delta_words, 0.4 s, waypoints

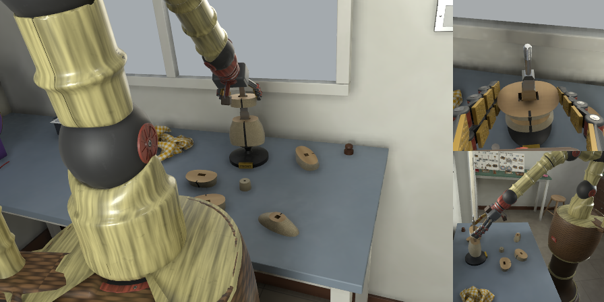R -2 470 1200, 18 70 69, 97 -2 -23, 85. Base. Camera 692, -5 48 88, 99 11 0

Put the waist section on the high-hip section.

R down 45 tipaway 1 close 21 B500500500
